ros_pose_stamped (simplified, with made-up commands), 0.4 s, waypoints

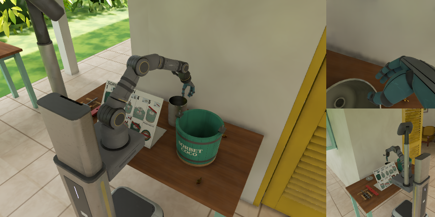R 585 -128 915, -22 13 -97, 83 -50 -26, 29, tips 12 18 104, 18 60 105, 3 60 105. Base. Camera -540 -642 1700, 69 42 -59, 52 -85 1
pose: {position: {x: 0.5855, y: -0.1277, z: 0.9152}, orientation: {x: -0.863, y: -0.488, z: 0.065, w: 0.113}}
gripper: {position: 0.0295}
thumb: {thumb_x: 0.0124, thumb_y: 0.0183, thumb_z: 0.1042}
index: {index_x: 0.0178, index_y: 0.0604, index_z: 0.1054}
middle: {middle_x: 0.0035, middle_y: 0.0603, middle_z: 0.1053}
base: {forward: 0.0000, left: 0.0000, turn_left: 0.000}

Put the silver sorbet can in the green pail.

pose: {position: {x: 0.5855, y: -0.1277, z: 0.8902}, orientation: {x: -0.863, y: -0.488, z: 0.065, w: 0.113}}
gripper: {position: 0.0187}
thumb: {thumb_x: 0.0124, thumb_y: 0.0233, thumb_z: 0.1042}
index: {index_x: 0.0178, index_y: 0.0536, index_z: 0.1055}
middle: {middle_x: 0.0035, middle_y: 0.0553, middle_z: 0.1053}
base: {forward: 0.0006, left: -0.0001, turn_left: -0.001}
